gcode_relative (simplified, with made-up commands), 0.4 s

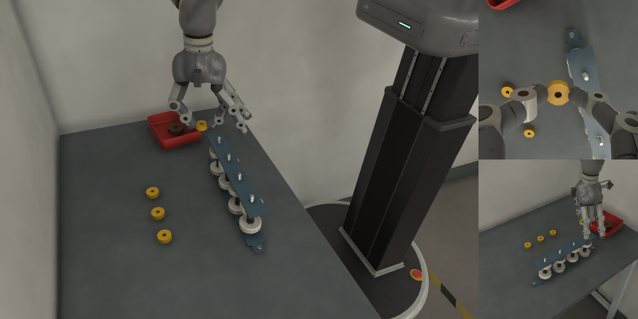R 546 -49 162, 1 -1 -100, -94 33 -1, 22, tips 0 -24 175, 30 107 171, 0 22 177, -30 97 175. Base. Camera 725 641 629, -29 -72 -63, -94 35 2

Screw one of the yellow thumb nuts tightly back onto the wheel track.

G91 G1 X-34.1 Y7.7 Z-21.8 A0.0 B0.1 C8.4 S7.8
M100 (ring) 0.0 -2.7 1.0
